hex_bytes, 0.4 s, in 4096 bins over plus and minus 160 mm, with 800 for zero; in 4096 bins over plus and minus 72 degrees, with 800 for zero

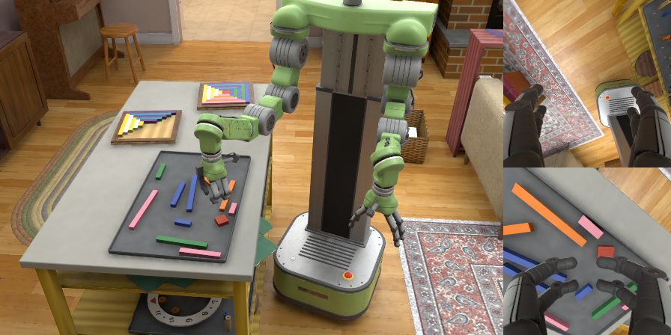R -134 964 1237, 0 100 1, 50 1 -87, 24, tips 18 -20 131, 18 20 131, -18 20 131, -18 -20 131. L 363 1015 1125, 0 100 0, -80 1 60, 126, tips 18 74 147, 18 -74 147, -18 -74 147, -18 74 147. Base. Camera 1848, -1 57 82, 100 2 0

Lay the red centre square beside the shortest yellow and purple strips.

80E99D7FA7FA7FA857CDF8008008008008008008008008008008008008017FB803800800800000800800800800800800800800800800800800800800800
